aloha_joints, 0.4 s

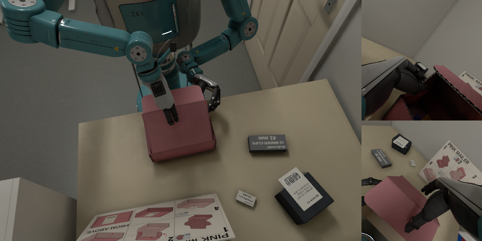R joints 117 13 -111 97 83 -61 81, 492 18 213, -23 7 -97, 96 16 -22, 94, tips 15 -8 124, 21 101 125, 4 101 125. L joints 21 28 -66 112 -66 -88 171, 478 143 124, 95 -29 -10, -30 -95 -10, 0, tips 16 -39 124, 21 -53 126, 5 -53 124. Torso joints 291. Base. Camera 913 48 916, -45 0 -89, 15 99 -8
[0.371, 0.481, -1.159, 1.950, -1.145, -1.529, 2.978, 0.00, 0.016, -0.039, 0.124, 0.021, -0.053, 0.126, 0.005, -0.053, 0.124, 2.047, 0.230, -1.930, 1.701, 1.452, -1.059, 1.415, 0.98, 0.015, -0.008, 0.124, 0.021, 0.101, 0.125, 0.004, 0.101, 0.125, 0.291, 0.000, 0.000, 0.000]

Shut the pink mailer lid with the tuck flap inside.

[0.371, 0.485, -1.162, 1.948, -1.146, -1.522, 2.983, 0.00, 0.014, -0.052, 0.119, 0.020, -0.041, 0.121, 0.004, -0.053, 0.124, 1.993, 0.011, -1.949, 1.499, 1.474, -1.161, 1.471, 0.98, 0.015, -0.008, 0.124, 0.021, 0.100, 0.125, 0.004, 0.101, 0.125, 0.291, 0.000, 0.000, 0.000]
